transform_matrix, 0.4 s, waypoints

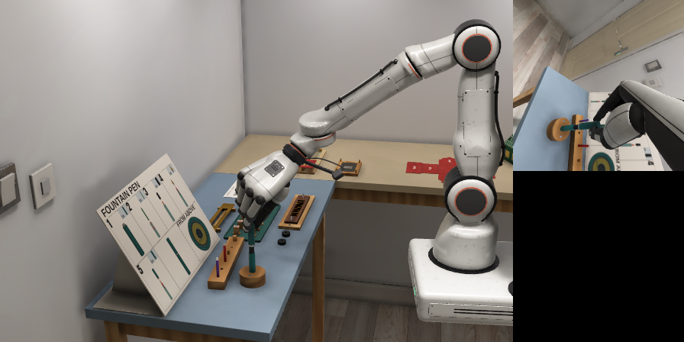R 589 39 167, 40 -18 -90, 55 83 8, 3, tips 21 49 176, 23 81 178, 10 64 89, -14 61 80, -31 60 72. Base. Camera 358 1523 863, 13 -93 -35, -99 -13 -3
matrix: -0.734 0.545 0.405 0.589 0.519 0.835 -0.184 0.039 -0.438 0.075 -0.896 0.167; gripper: 0.003; thumb: 0.021 0.049 0.176; index: 0.023 0.081 0.178; middle: 0.010 0.064 0.089; ring: -0.014 0.061 0.080; little: -0.031 0.060 0.072
base: 0.000 0.000 0.000

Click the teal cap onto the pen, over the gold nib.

matrix: -0.734 0.546 0.404 0.590 0.519 0.835 -0.183 0.038 -0.437 0.075 -0.896 0.162; gripper: 0.000; thumb: 0.023 0.064 0.171; index: 0.026 0.065 0.172; middle: 0.009 0.064 0.089; ring: -0.014 0.062 0.079
